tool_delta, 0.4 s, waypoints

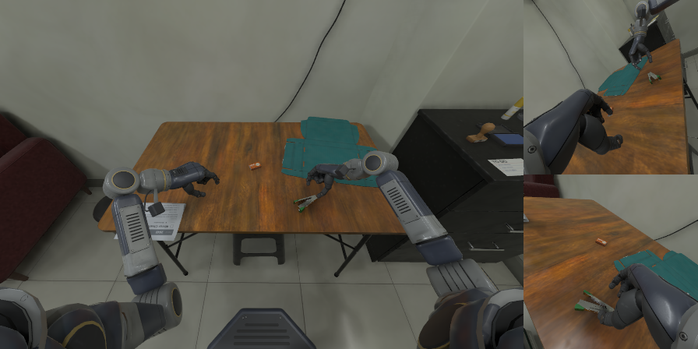R 192 553 427, -30 94 -15, -45 0 89, 30, tips 15 15 124, 16 77 125, 6 44 74, -10 40 66, -21 39 59. L -171 491 382, 33 91 24, -73 41 -55, 27, tips 15 -17 124, 15 -76 126, 6 -43 74, -10 -40 66, -22 -39 59. Base. Head 0 48. Camera 639, 0 75 67, 100 0 0

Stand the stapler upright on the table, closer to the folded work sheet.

R501500500499501501490t500506499i500496499m499500500r500500500l500500500 L545480467527497483499t500500500i499500500m501500500r500500501l500500501 B500500500 E499500
